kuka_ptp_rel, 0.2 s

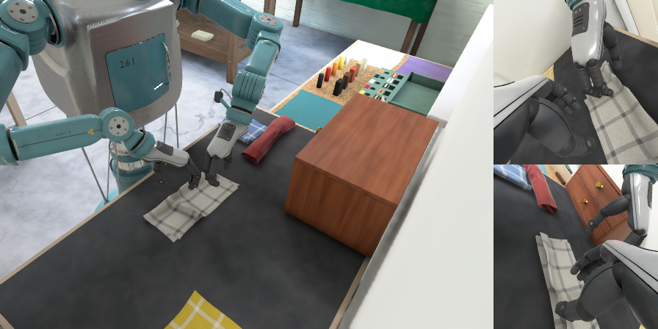R joints 62 58 -77 128 39 -52 34, 434 -147 56, 9 1 -100, 73 68 7, 49, tips 15 14 124, 21 79 125, 4 79 125. L joints 85 13 -88 79 86 -49 -17, 511 -75 91, 3 -3 -100, -18 98 -3, 50, tips 15 -14 124, 21 -79 126, 4 -79 125. Torso joints 276. Base. Camera 925 -550 687, -43 61 -67, 78 62 6

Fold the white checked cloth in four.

R: PTP_REL {A1 2.90, A2 0.35, A3 -1.67, A4 -2.24, A5 8.41, A6 3.45, A7 -10.96}
R: GRIP(49.6)
L: PTP_REL {A1 -0.31, A2 -1.61, A3 0.05, A4 -1.98, A5 0.53, A6 -0.35, A7 -2.04}
L: GRIP(50.2)
